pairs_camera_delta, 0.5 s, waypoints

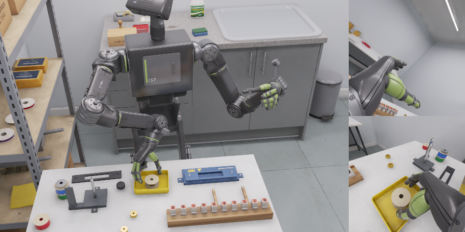R -101 244 1616, 26 95 18, -86 31 -41, 74, tips 14 2 124, 24 91 126, 6 91 125, -9 40 66, -21 39 59. L 297 -79 1478, -90 19 -39, -43 -25 87, 96, tips 15 12 123, 21 -106 124, 4 -106 125, -13 -107 122, -28 -104 102. Base. Camera 2023, -3 -82 -58

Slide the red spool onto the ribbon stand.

R: position x=-88 y=-57 z=-21 rotation rx=-0.3 ry=+2.5 rz=+1.2 grip=-1 thumb thumb_x=+0 thumb_y=+0 thumb_z=+0 index index_x=+0 index_y=+0 index_z=+0 middle middle_x=+0 middle_y=+0 middle_z=+0 ring ring_x=+0 ring_y=+0 ring_z=+0 little little_x=+1 little_y=+0 little_z=+0 | L: position x=+0 y=-1 z=+0 rotation rx=-0.1 ry=+0.0 rz=-0.1 | base forward=+0 left=+0 turn_left=+0.0
